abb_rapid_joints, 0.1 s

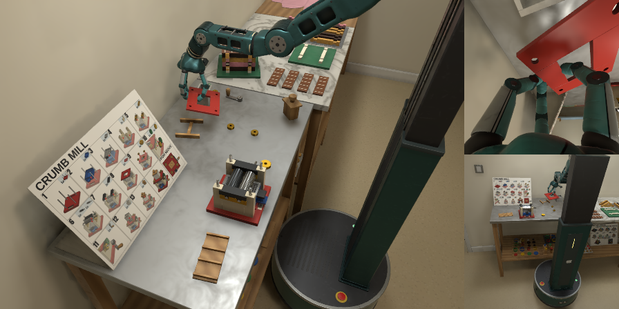R joints 3 42 48 -2 -57 -138, 663 28 970, 4 39 -92, -80 56 20, 21, tips 0 -5 152, 38 22 152, -6 3 151. Torso joints 828. Base. Camera 94 964 1700, 28 -67 -69, -92 -38 0
MoveAbsJ [2.6,42.2,47.8,-2.4,-56.5,-137.6], vmax, fine, tool0;
g_MoveTo 20.7;
Set_thumb [0.0,-5.2,152.4];
Set_index [38.2,22.0,152.2];
Set_middle [-5.7,3.3,151.4];
Set_torso [827.6];
Set_base [0.0,0.0,0.0];

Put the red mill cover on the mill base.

MoveAbsJ [2.6,42.8,45.7,-2.5,-55.4,-137.5], vmax, fine, tool0;
g_MoveTo 16.8;
Set_thumb [0.0,18.6,136.5];
Set_index [7.4,4.1,140.3];
Set_middle [20.0,-11.5,129.7];
Set_torso [837.5];
Set_base [0.1,0.0,0.0];
